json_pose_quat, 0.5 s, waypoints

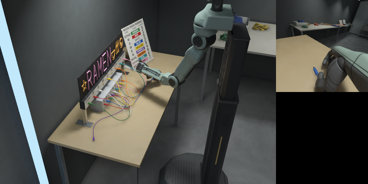R 406 -460 880, 12 -47 -87, -95 -30 3, 16, tips 22 31 129, 23 81 130, 8 52 90, -13 48 79. Base. Camera 230 1709 2305, 11 -80 -59, -99 -14 0
{"arm": {"position": [0.406, -0.460, 0.880], "rotation": [0.161, 0.783, -0.568, 0.194], "gripper": 0.016, "thumb": [0.022, 0.031, 0.129], "index": [0.023, 0.081, 0.130], "middle": [0.008, 0.052, 0.090], "ring": [-0.013, 0.048, 0.079]}, "base": [0.000, 0.000, 0.000]}

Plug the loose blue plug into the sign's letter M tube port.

{"arm": {"position": [0.416, -0.481, 0.855], "gripper": 0.017, "index": [0.023, 0.082, 0.131]}}
